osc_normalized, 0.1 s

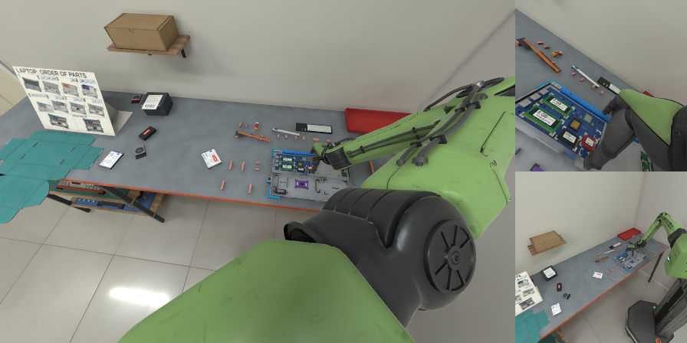R 347 -468 57, 6 3 -100, 79 -61 3, 57, tips 16 0 125, 15 100 126, 6 43 74, -10 40 66. Base. Camera 107 -36 690, 44 -27 -86, -53 -85 0

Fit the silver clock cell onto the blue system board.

[0.000, 0.000, 0.000, 0.000, 0.000, 0.000, -0.49, 0.000, 0.000, 0.000, 0.000, 0.000, 0.000, 0.000, 0.000, 0.000, 0.000, 0.000, 0.000, 0.000, 0.000, 0.000]
